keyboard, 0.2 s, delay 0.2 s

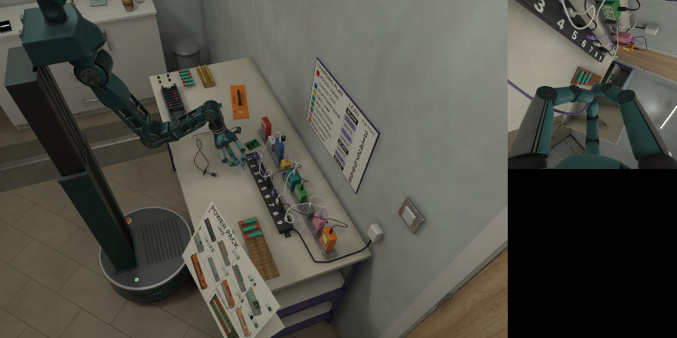R -45 1120 957, 51 61 -61, 18 -77 -62, 2, tips 0 -7 137, 9 5 153, -8 5 137. Base. Camera 1298, 1 77 64, 100 -1 0

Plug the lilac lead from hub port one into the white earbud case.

> d11 r18 w22 k8 q12 j2 x2
